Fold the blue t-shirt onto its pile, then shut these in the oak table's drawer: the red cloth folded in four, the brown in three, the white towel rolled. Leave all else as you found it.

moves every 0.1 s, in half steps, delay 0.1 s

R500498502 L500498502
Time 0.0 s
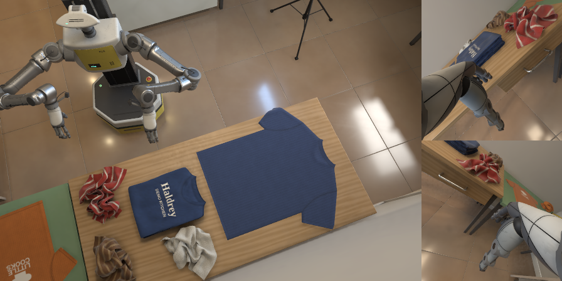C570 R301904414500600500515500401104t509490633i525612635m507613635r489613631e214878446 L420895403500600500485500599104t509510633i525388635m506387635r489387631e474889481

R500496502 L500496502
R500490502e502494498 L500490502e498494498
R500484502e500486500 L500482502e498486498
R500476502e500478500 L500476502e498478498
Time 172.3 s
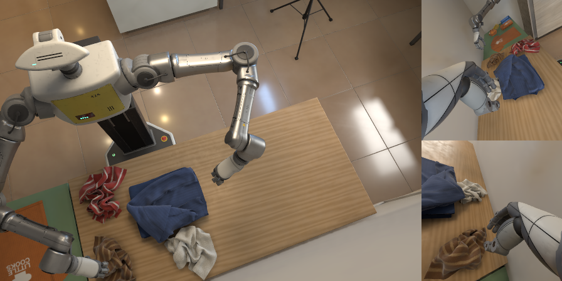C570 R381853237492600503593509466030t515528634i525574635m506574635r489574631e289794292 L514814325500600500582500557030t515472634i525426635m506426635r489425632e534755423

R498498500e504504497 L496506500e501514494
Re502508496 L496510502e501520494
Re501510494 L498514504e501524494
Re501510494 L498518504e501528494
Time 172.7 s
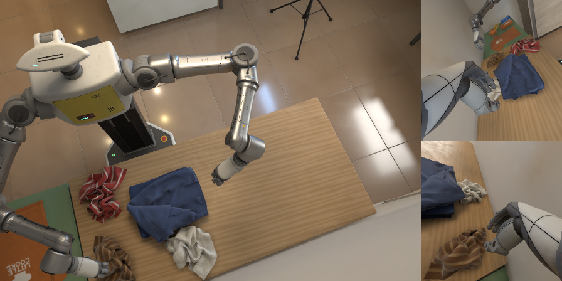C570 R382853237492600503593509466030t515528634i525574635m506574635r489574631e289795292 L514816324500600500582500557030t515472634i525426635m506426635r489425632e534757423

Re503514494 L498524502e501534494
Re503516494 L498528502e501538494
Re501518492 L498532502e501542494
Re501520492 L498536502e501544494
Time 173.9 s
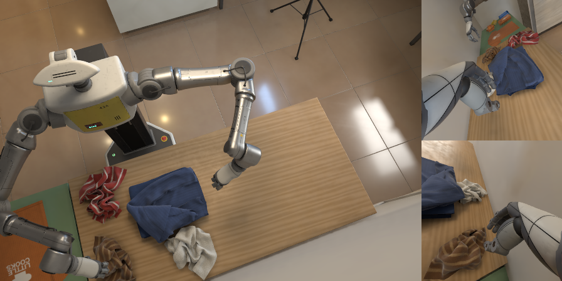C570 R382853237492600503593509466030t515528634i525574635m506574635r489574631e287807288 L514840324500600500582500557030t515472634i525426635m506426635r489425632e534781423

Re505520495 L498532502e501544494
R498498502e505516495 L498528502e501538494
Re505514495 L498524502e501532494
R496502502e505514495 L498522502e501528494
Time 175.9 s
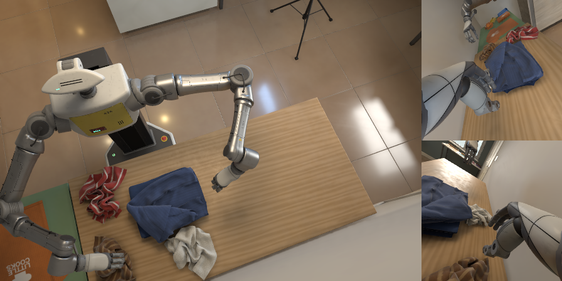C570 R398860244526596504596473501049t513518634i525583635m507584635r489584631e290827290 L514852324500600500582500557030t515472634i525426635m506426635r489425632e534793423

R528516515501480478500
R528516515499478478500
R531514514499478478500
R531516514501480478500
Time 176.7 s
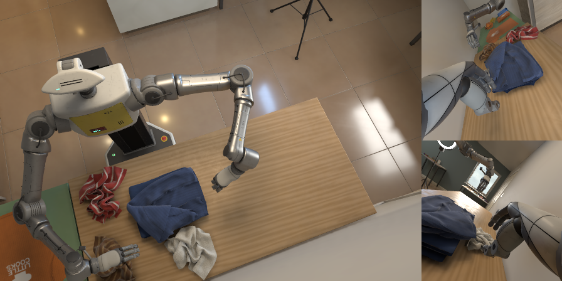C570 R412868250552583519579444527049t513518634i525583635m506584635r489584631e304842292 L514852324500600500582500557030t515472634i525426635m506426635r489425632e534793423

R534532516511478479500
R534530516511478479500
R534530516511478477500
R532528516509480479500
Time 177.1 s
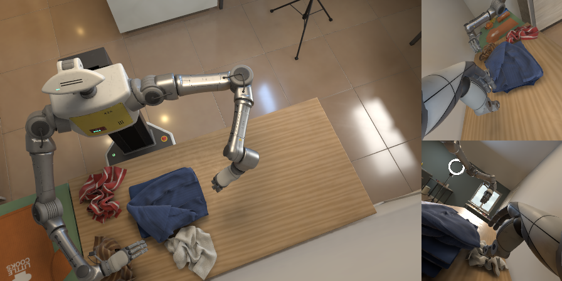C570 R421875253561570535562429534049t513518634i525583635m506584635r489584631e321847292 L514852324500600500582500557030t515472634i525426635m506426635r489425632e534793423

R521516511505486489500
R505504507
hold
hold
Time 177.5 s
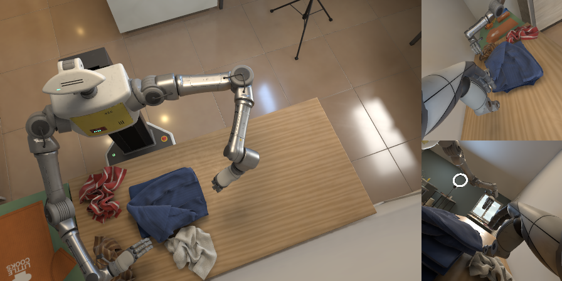C570 R425878256564564543553423536049t513518634i525583635m506584635r489584631e334846291 L515852324500600500582500557030t515472634i525426635m506426635r489425632e534793423

hold
hold
hold
R498496500
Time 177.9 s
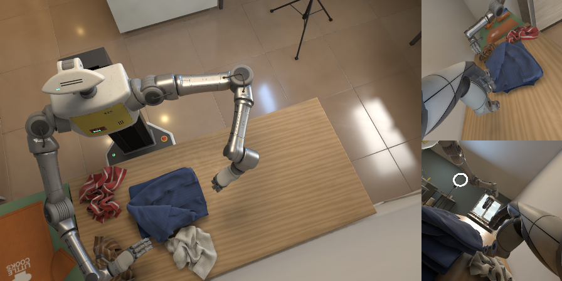C570 R425878255563564543554423536049t513518634i525583635m506584635r489584631e334846291 L515852324500600500582500557030t515472634i525426635m506426635r489425632e534793423

hold
hold
hold
R505514505500500498500t501504500i500497500m500496500r500496500
R515528506i500495500m500495500r500495500
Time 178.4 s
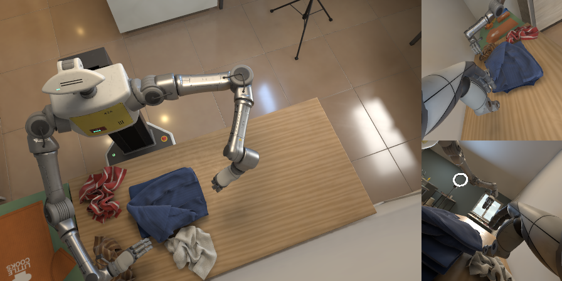C570 R425878255563564543554424536049t513518634i525583635m506584635r489584631e334845291 L514852325500600500582500557030t515472634i525426635m506426635r489425632e534793423

R520534504500500496500t500502500i500500501m500499500
R518532504t500507499i500497500m500499500
R511524505t500501500i500499500m500499500
R505516507500500500500t500504499i500496499
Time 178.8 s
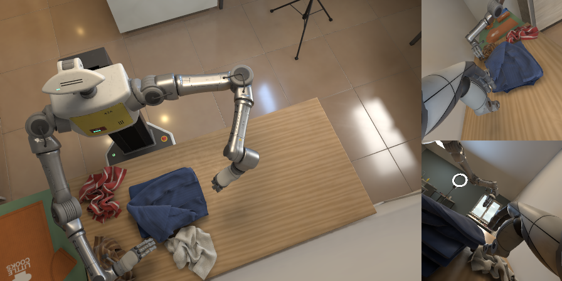C570 R429885255565562543552422535042t514522634i525581636m506581635r489580631e345843291 L515852324500600500582500557030t515472634i525426635m506426635r489425632e534793423

R504506500498502498500t500498500i500499500e549470496
R504502500e552478502
R507508513502500500500e549490512
R513510524e534506516
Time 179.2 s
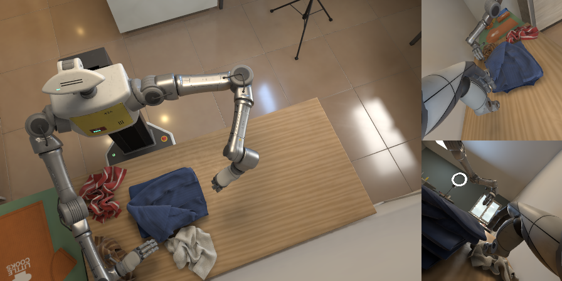C570 R431888255566562543551421535038t514524634i525578635m506579635r489579631e354838291 L514852324500600500582500557030t515472634i525426635m506426635r489425632e534793423

R517506524e518518514
R516500518
R518498518500500502500
R520498518
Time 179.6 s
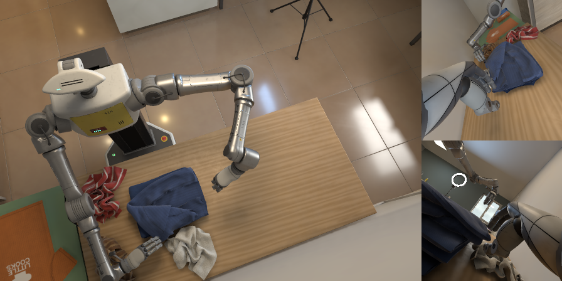C570 R435890258566561544551421534039t514523634i525578635m506579635r489579631e359841294 L515852325500600500582500557030t515472634i525426635m506426635r489425632e534793423

R518498520e509514509
R518498520e506520515
R516498520e507518511
R507496513e505506505
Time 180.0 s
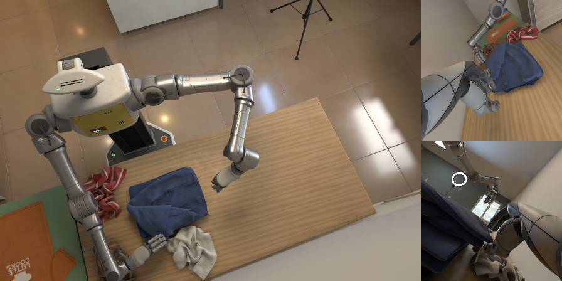C570 R440891261565562544552421534039t514523634i525578635m506579635r489579631e361844298 L515852324500600500582500557030t515472634i525426635m506426635r489425632e534793423

Re504498498
hold
hold
hold
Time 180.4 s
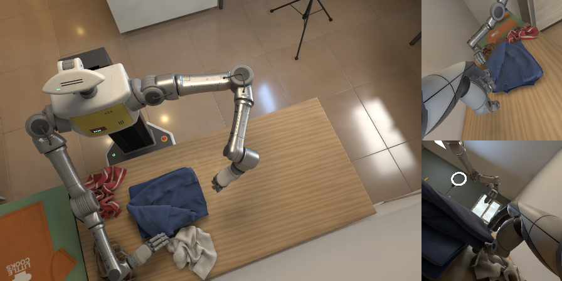C570 R442891262565562544551421534039t514523634i525578635m506579635r489579631e361846299 L514852324500600500582500557030t515472634i525426635m506426635r489425632e534793423

Rt500499500 L496500502
R497494508t500503501i500496500m500496500r500496500 L495508495498502502500
R497492508i500495500m500495500r500495500 L495516489495504505500
Rt501504500i500495500m500495500r500495500 L495520487495506505500
R495494505t501506500i500495500m500495500r500495500 L493522487495506505500
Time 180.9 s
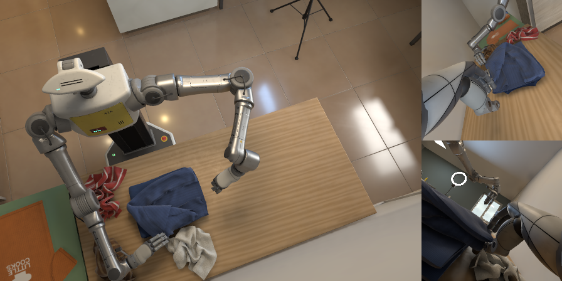C570 R442890262565562544552421534033t514525635i525574635m506575635r489575631e361848300 L514854323497600498583503555030t515472634i525426635m506426635r489425632e534795422

R495492507i500495500m500495500r500495500 L495520487495506505500
Rt501504500i500495500m500495500r500495500 L493520487495506505500
R495494507t501505500i500495500m500495500r500495500 L492524483495506505500
Ri500495500m500495500r500495500 L490528479495506507500
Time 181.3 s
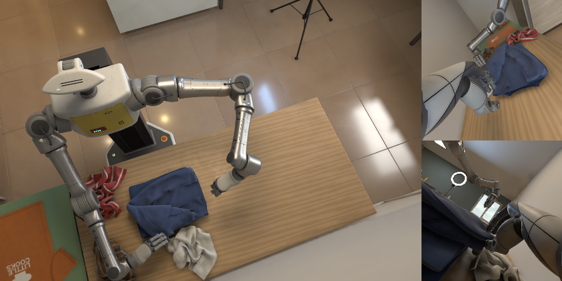C570 R442890263565562544552421534022t515530634i525569636m506569635r489570631e360850301 L513860319492600495586509551030t515472634i525426635m506426635r489425632e534802419

R495496507t501505500i500495500m500495500r500495500 L491530477495506507500
Rt501505500i500494500m500495500r500495500 L490530479497506508500
Rt501505500i500494500m500495500r500495500 L490528479497506508500
R495496505t501505500i500494500m500494500r500495500 L490528479495506507500
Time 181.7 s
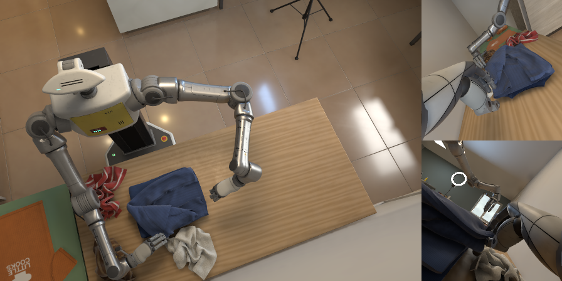C570 R442890263565562544552421534010t516536634i525562636m506563636r489563632e360852303 L511867314486599493587516546030t515472634i525426635m506426635r489425632e533811413

R495496507t501505500i500494500m500494500r500494500 L490530479495506507500
Rt501505500i500494500m500494500r500494500 L490530479495506507500
R495498507t501505500i500493499m500494500r500494500 L490530479495506507500
Rt501505500m500494500r500494500 L490526479495506505500
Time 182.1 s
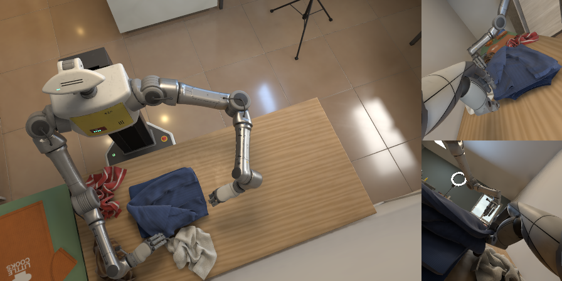C570 R441890264565562544552421534000t517541635i526556636m506556636r489556632e359853303 L509874309479597491588523542030t515472634i525426635m506426635r489425632e531819407

Rt501507499m500495499 L491514487
Rt501509497i498495498m500496498
Rt502518494i497490496m499493496 L498498502500500500500
Rt503526490i496486494m499491495
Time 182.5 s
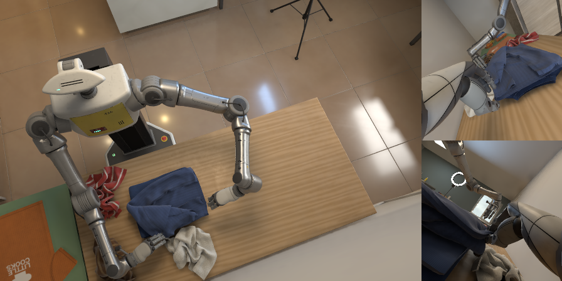C570 R441890264565562544552421534000t517540636i526554636m507554637r489551632e359854304 L509877306477597490588526539030t515472634i525426635m506426635r489425632e530824403

R496496503t503528489i496486494
Rt503528489
Rt503528489i493489495
Rt503528490
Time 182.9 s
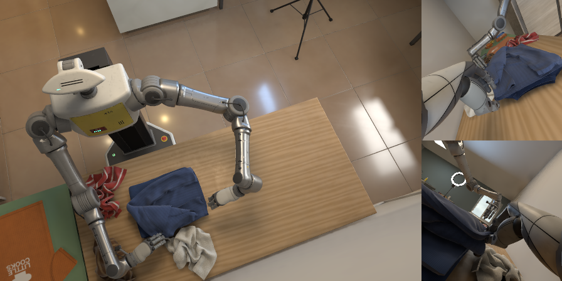C570 R441890264565562544552421534000t517540635i528551635m507553636r489551632e359854304 L509877306476597490588526539030t515472634i525426635m506426635r489425632e530824403

Rt503527490
R495496505t503526490i496485494 L498496502
Rt503526489
Rt503526489
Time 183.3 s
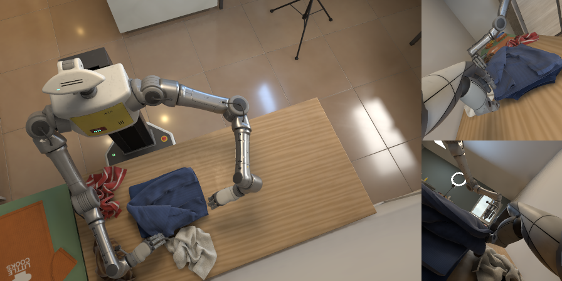C570 R441889264565562544552421534000t517542635i524555636m507554636r489551632e359854304 L509877306476597490588526539030t515472634i525426635m506426635r489425632e530824403

Rt503526489
Rt503526489
Rt503526490
R495486505496500500500t503527490
R493466511488500501500t503527490e476528515
R492454519484500502500t503527489e460536515 L496496502
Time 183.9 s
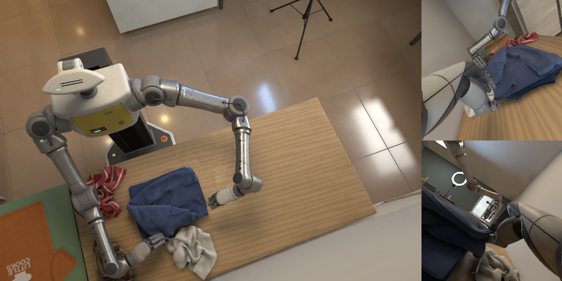C570 R441888265565563542552422536000t517541635i524554636m507553636r489551632e358856305 L509877306476597490588526539030t515472634i525426635m506426635r489425632e530824403

R491450521482500502500t503526489e461526509 L496496502
R493452521482500502500t503526489e464516502
R499458526484500502500t503526489e464510498
R501464528484500502500t503526489e464506494
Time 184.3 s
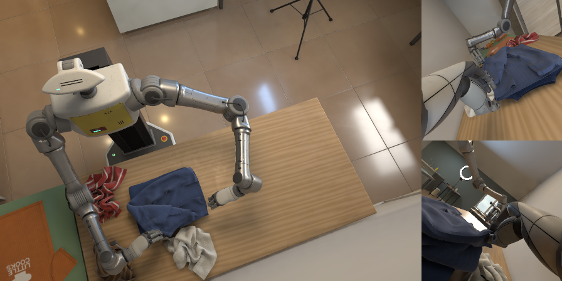C570 R440878269563570532554430547000t517541635i524554636m507553636r489551632e349863309 L509877306476597490588526539030t515472634i525426635m506426635r489425632e530824403

R499464528482498502500t503526490e465502492
R498462530482498500500t503527490e463498488
R498462530482500500500t503527490e464492484
R499464528482500502500t503527489e471490487
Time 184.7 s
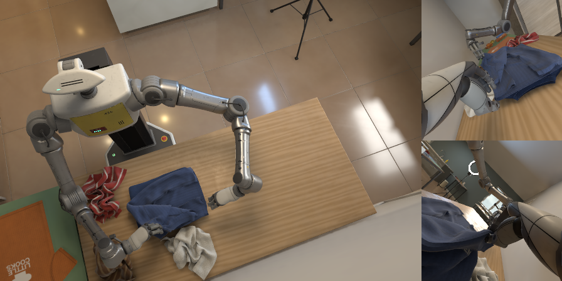C570 R440870274562575522555438556000t517541635i524555636m507553636r489551632e340865307 L509877306476597490588526539030t515472634i525426635m506426635r489425632e530824403

R499464528482500502500t503526489e483494492
R502468532482500502500t503526489
R505474539482498502500t503526489
R507476541482498502500t503526489
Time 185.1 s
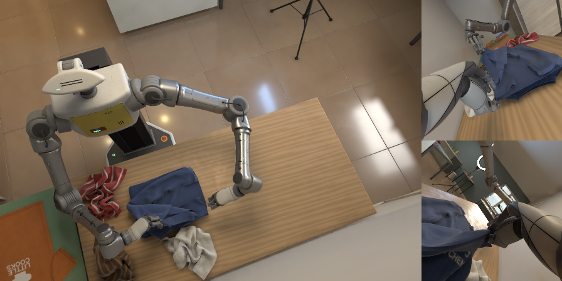C570 R441864281560579511556449565000t517541635i524554636m507553636r489551632e334864306 L509877306476597490588526539030t515472634i525426635m506426635r489425632e530824403

R509478543480500502500t503526490
R509480543480500502500t503526490
R507480543480500502500t503527490
R507480543479500504500t503527490
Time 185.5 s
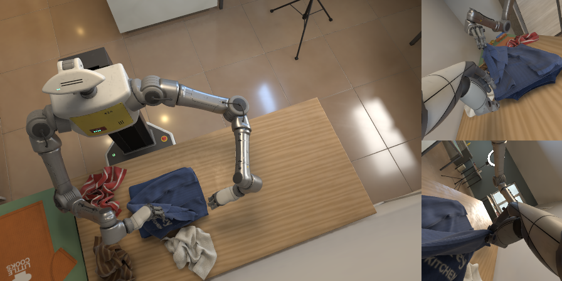C570 R443859289558581498557460572000t517541635i524554636m507553636r489551632e333865307 L509877306476597490588526539030t515472634i525426635m506426635r489425632e530824403

R509480543479500504500t503526489
R509480543479500504500t503526489
R509480545480498502500t503526489
R509486543482498502500t503526490
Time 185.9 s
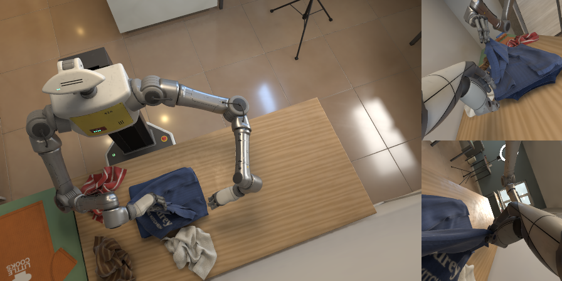C570 R446855298556582485558474577000t517541635i524555636m507553636r489551632e335865307 L509877306476597490588526539030t515472634i525426635m506426635r489425632e530824403

R509498543484500502500t503526490
R507508543484500502500t503526490
R507510543484500502500t503526490
R509510543484500502500t503526490e518512516
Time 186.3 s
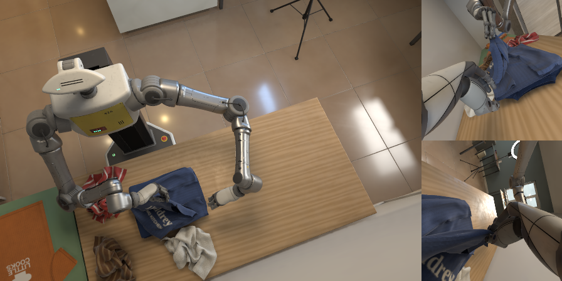C570 R448856307555580475558486580000t517541635i524555636m507553636r489551632e337866308 L509877306476597490588526539030t515472634i525426635m506426635r489425632e530824403

R509510543483500504500t503526490e515506508
R509510543483500504500t503526490e507492493
R507510543484500502500t503526490e505490491
R507510543486500502500t503526490e509492493
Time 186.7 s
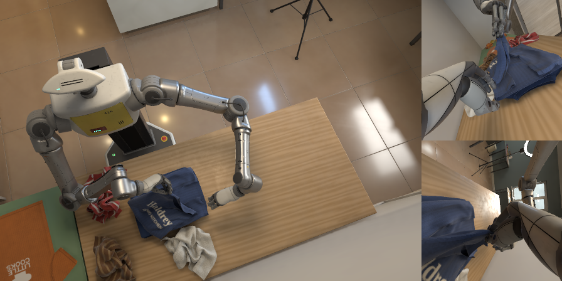C570 R450858316552577464559497581000t517541635i524555636m507553636r489551632e340866310 L509877306476597490588526539030t515472634i525426635m506426635r489425632e530824403

R507510543486498502500t503526490e512486487
R507514541486498502500t503526490e511488489
R508522537488500501500t503526490e510494497
R510526535488500501500t503526490e509492495
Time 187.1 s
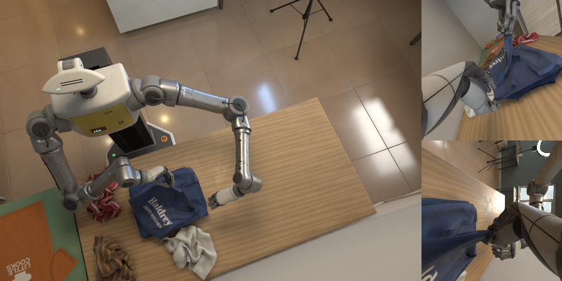C570 R453862325551573455559508580000t517541635i524555636m507553636r489551632e342864308 L509877306476597490588526539030t515472634i525426635m506426635r489425632e530824403

R508526533488500503500t503526490e513494495
R506528533490498503500t503526490e515504508
R508528533490498501500t503526490e516512518
R508526533490500501500t503526490
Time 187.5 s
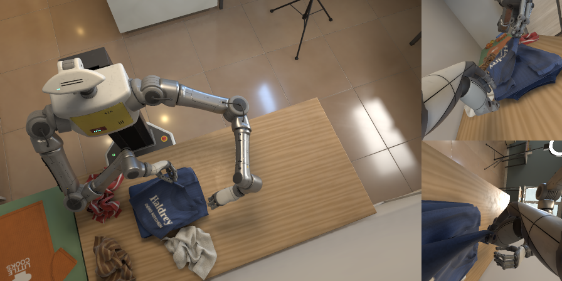C570 R455868331550571450558515580000t517541635i524555636m507553636r489551632e345864308 L509877306476597490588526539030t515472634i525426635m506426635r489425632e530824403

R508526533490500501500t503526490
R505522525490500501500t503526490
R500510514t503526490
Rt503526490
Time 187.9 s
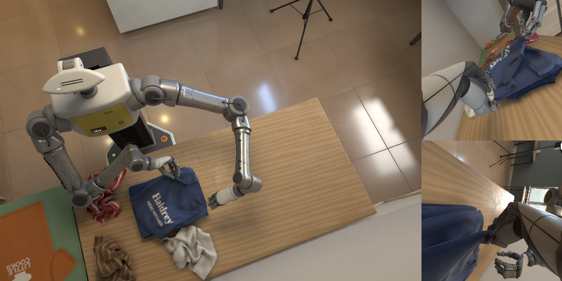C570 R457873336549567445558522578000t517541635i524555636m507553636r489551632e348867313 L509877306476597490588526539030t515472634i525426635m506426635r489425632e530824403

Rt503526490
Rt503526490
Rt503526490
Rt503526490
R498500500t503526490
Rt503526490
R498498500t503526490
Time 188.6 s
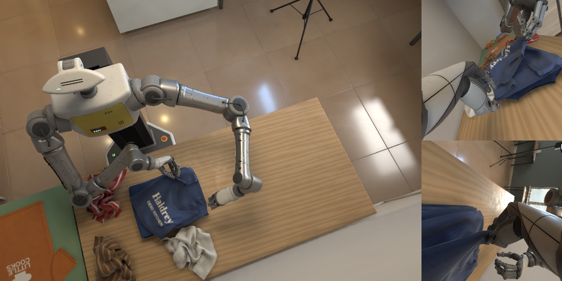C570 R457873336550567445558522578000t517541635i524555636m507553636r489551632e348868313 L509877306476597490588526539030t515472634i525426635m506426635r489425632e530824403

Rt503526490
Rt503526490
Rt503526490
Rt503526490 L494500499498500502500
Rt503526490 L483508494495502511500
Rt503526490 L471516489491506523500
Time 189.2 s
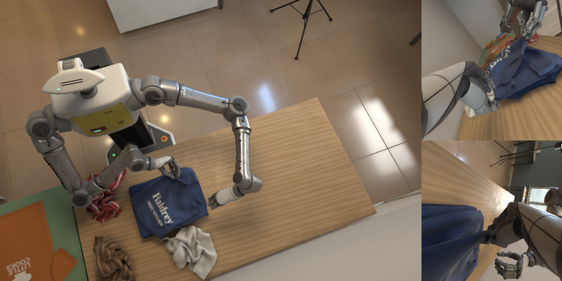C570 R457873336550567445558522578000t517541635i524555636m507553636r489551632e348868313 L508877305475596489588528539030t515472634i525426635m506426635r489425632e529826402

Rt503526490 L466522484489508527500e479544469
Rt503526490 L464524484489508527500
Rt503526490 L464522484489508529500
Rt503526490 L463522486489506527500
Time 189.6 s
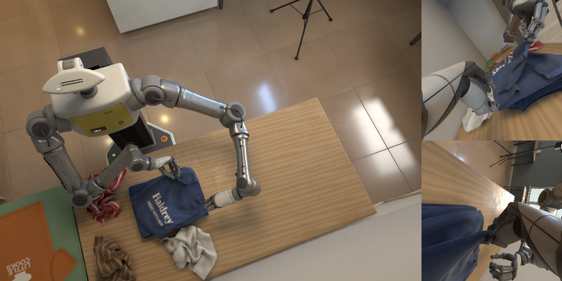C570 R457873336550567445558522578000t517541635i524555636m507553636r489551632e348867313 L501881302457589484583545532030t515472634i525426635m506426635r489425632e526833398

Rt503526490 L469522488491504521500
Rt503526490 L477518493494502517500
Rt503526490 L478518495496500514500
Rt503526490 L476518495496500514500
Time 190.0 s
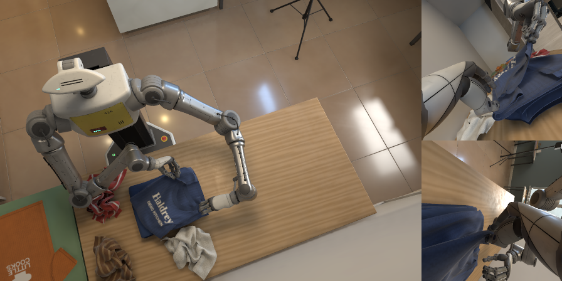C570 R457873336550567445558522578000t517541635i524555636m507553636r489551632e348867313 L494886299442579480575562525030t515472634i525426635m506426635r489425632e520842393

Rt503526490 L478518495494500513500
Rt503526490 L478516495494500513500
Rt503526490 L476510495
Rt503526490 L476502495
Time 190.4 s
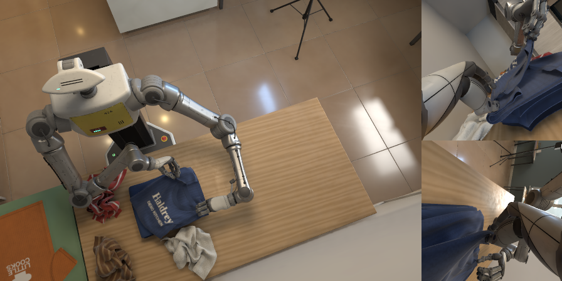C570 R457873336550567445558522578000t517541635i524555636m507553636r489551632e348867313 L490890297434571477567570523030t515472634i525426635m506426635r489425632e516848390

Rt503526490 L476498495
Rt503526490 L477496493
Rt503526490 L477498493e499500492
Rt503526490 L477498493
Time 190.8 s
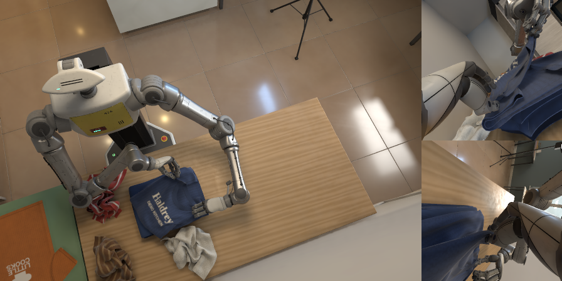C570 R457873336550567445558522578000t517541635i524555636m507553636r489551632e348867313 L485890296433571477567571523030t515472634i525426635m506426635r489425632e515850390

Rt503526490 L476496495
Rt503526490 L476498495
Rt503526490
Rt503526490
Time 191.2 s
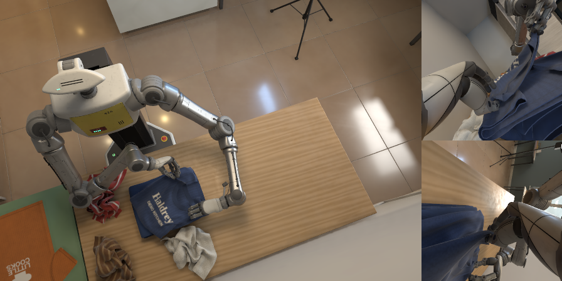C570 R457873336550567445558522578000t517541635i524555636m507553636r489551632e348868313 L480891294433571477567570523030t515472634i525426635m506426635r489425632e514850389

Rt503526490
Rt503526490
Rt503526490
Rt503526490 Lt500499500i500501500m500502500r500502500
Rt503526490 Lt501496500i500504500m500505500r500506500
Rt503526490 L498498502m500505500
Rt503526490 Lt501496500i500504500m500505500r500506500
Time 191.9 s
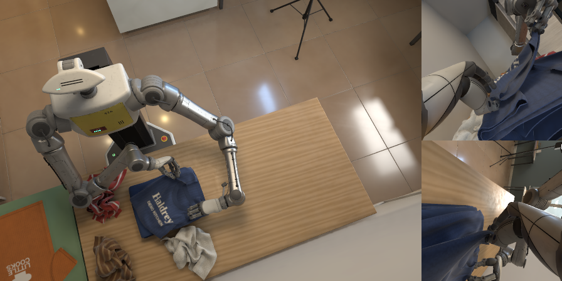C570 R457873336550567445558522578000t517541635i524555636m507553636r489551632e348868313 L480891294433571477567571523025t515470634i525428635m506429635r489429632e514850389

Rt503526490 L500500502t500497500i500504500m500505500r500506500
Rt503526490 Lt500497500i500504500m500505500r500506500
Rt503526490 L500498502t500497500i500505500m500505500r500506500
Rt503526490 L500498502t501497500i500505500m500505500r500506500
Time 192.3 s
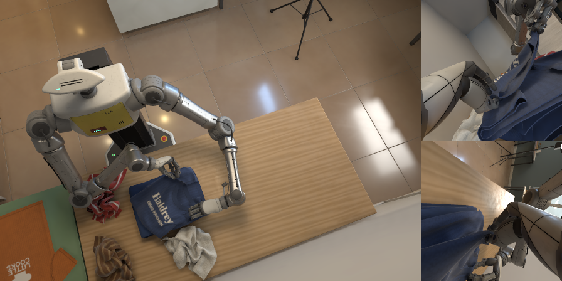C570 R457873336550567445558522578000t517541635i524555636m507553636r489551632e348868313 L480891294433571477567571523017t516467634i525433635m506435636r489435632e514851389

Rt503526490 L500498502t501496500i500505500m500505500r500506500
Rt503526490 L500500504i500505500m500505500r500506500
Rt503526490 Lt501496500i500505500m500506500r500506500
Rt503526490 Lt501496501i500505500m500506500r500506500
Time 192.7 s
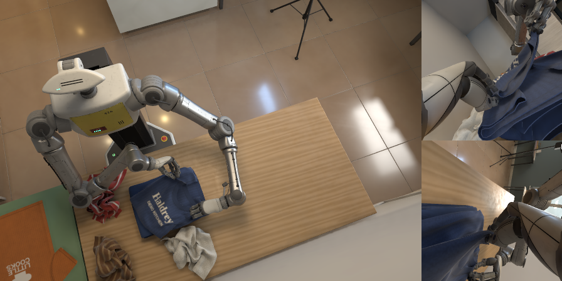C570 R457873336550567445558522578000t517541635i524555636m507553636r489551632e348868313 L481891294433571477567571523007t516463634i525438635m506441636r489443632e514851389

Rt503526490 Li500505500m500506500
Rt503526490 Lt501495500i500506499m500505499
Rt503526490 Lt501493499i500506499
Rt503526490 Lt501491499i499506499
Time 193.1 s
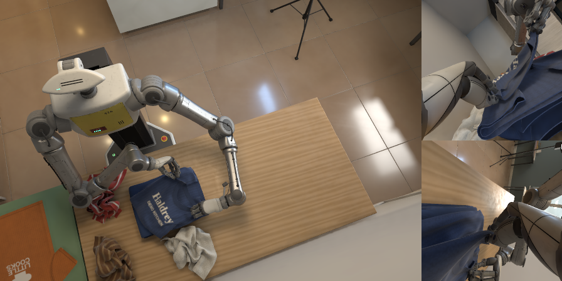C570 R457873336550567445558522578000t517541635i524555636m507553636r489551632e348868313 L481891295433571477567571523000t516461635i525443636m506446636r489448632e514851389

Rt503526490 Lt501491498i498503499
Rt503526490 Lt502483494i497508497m500507497
Rt503526490 Lt503474490i497513495m499509496
Rt503526490 Lt503472489i497513494m499509495
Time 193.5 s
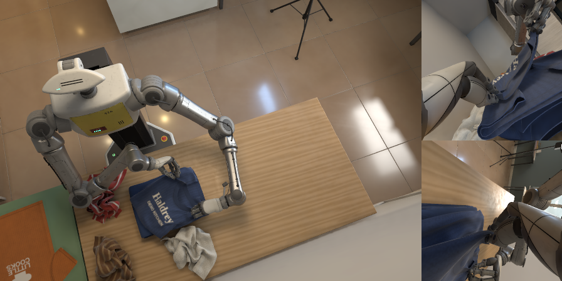C570 R457873336550567445558522578000t517541635i524555636m507553636r489551632e348868313 L481891295433571477567571523000t517461636i525446635m507447636r489449632e514851389

Rt503526490 L498496500t503472489
Rt503526490 L496488500t503473490i496513495
Rt503526490 L494478499t503474490
Rt503526490 L492474499t503474490
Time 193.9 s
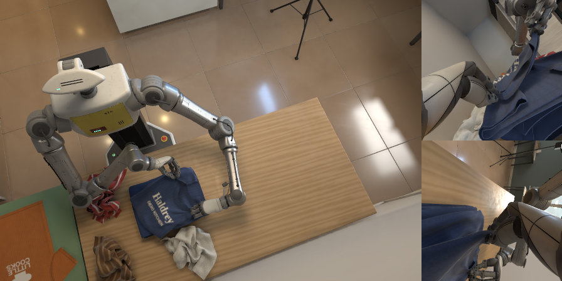C570 R457873336550567445558522578000t517541635i524555636m507553636r489551632e348868313 L481889294433571477567571523000t517459635i526445636m507446636r489449632e515850390

Rt503526490 L492472499t503474490
Rt503526490 L494472497t503474490
Rt503526490 L494474497t503474490
Rt503526490 L492474497t503474490
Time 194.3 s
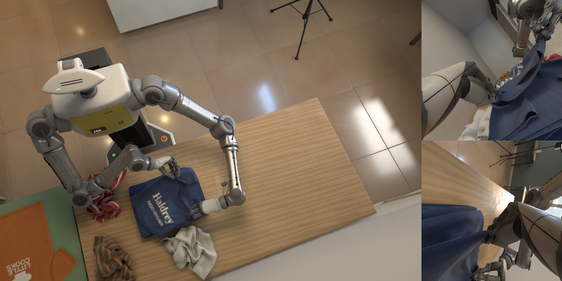C570 R457873336550567445558522578000t517541635i524555636m507553636r489551632e348868313 L480884293433571477567570523000t517459635i526446636m507446636r489449632e516848390

Rt503526490 L492474499t503474490e506488497
Rt503526490 L494482501t503474490
Rt503526490 Lt503474490
Rt503526490 L498498502t503474490
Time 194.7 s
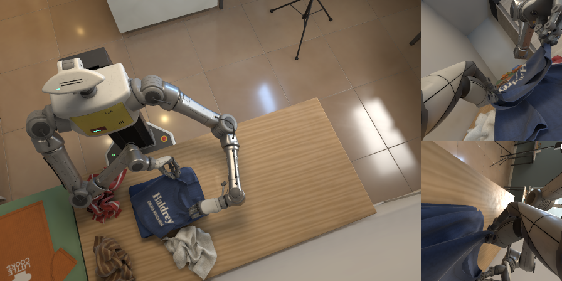C570 R457873336550567445558522578000t517541635i524555636m507553636r489551632e348867313 L479880293433571477567570523000t517459635i526446636m507446636r489449632e517847391

Rt503526490 Lt503474490
Rt503526490 Lt503474490
Rt503526490 Lt503474490
Rt503526490e503464460 Lt503474490
Rt503526490e505422420 Lt503474490
Rt503526490e509398408 Lt503474490
